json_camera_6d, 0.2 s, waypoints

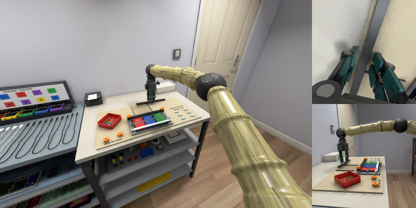R -40 -39 940, -3 89 46, 40 43 -81, 34. Camera 474, 0 -87 -50
{"arm": {"position": [-0.040, -0.039, 0.940], "rotation": [0.915, -0.157, 0.371, 0.402, 0.430, -0.809], "gripper": 0.034}}

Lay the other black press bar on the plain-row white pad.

{"arm": {"position": [-0.041, -0.029, 0.944], "rotation": [0.913, -0.151, 0.379, 0.406, 0.425, -0.809], "gripper": 0.034}}
